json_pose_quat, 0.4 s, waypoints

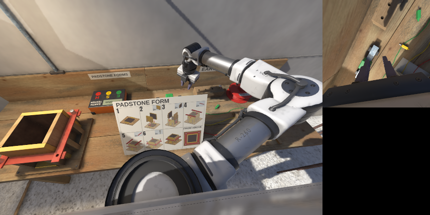R 751 -217 167, 14 -9 -99, -72 -69 -4, 36. Base. Camera 244 -9 646, 60 -7 -80, -11 -99 0
{"arm": {"position": [0.751, -0.217, 0.167], "rotation": [0.011, 0.915, -0.394, 0.083], "gripper": 0.036}, "base": [0.000, 0.000, 0.000]}

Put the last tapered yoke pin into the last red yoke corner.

{"arm": {"position": [0.776, -0.371, 0.152], "rotation": [0.041, 0.920, -0.366, 0.136]}}
